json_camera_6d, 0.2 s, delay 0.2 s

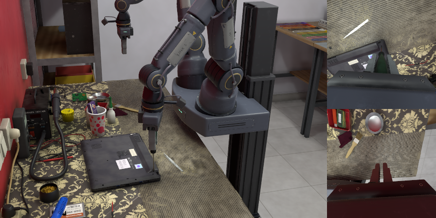R -190 -280 1886, -1 91 41, -24 -40 89, 8. L -33 110 1246, 0 91 41, -13 41 -91, 26. Base. Camera 747, 1 -91 -41
{"right": {"position": [-0.190, -0.280, 1.886], "rotation": [-0.971, 0.090, -0.219, -0.237, -0.395, 0.887], "gripper": 0.008}, "left": {"position": [-0.033, 0.110, 1.246], "rotation": [0.992, 0.055, -0.112, -0.125, 0.405, -0.906], "gripper": 0.026}, "base": [0.000, 0.000, 0.000]}

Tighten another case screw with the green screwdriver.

{"right": {"position": [-0.190, -0.280, 1.886], "rotation": [-0.971, 0.090, -0.220, -0.237, -0.394, 0.888], "gripper": 0.009}, "left": {"position": [-0.034, 0.120, 1.251], "rotation": [0.971, 0.103, -0.218, -0.241, 0.395, -0.887], "gripper": 0.000}, "base": [0.000, 0.000, 0.000]}
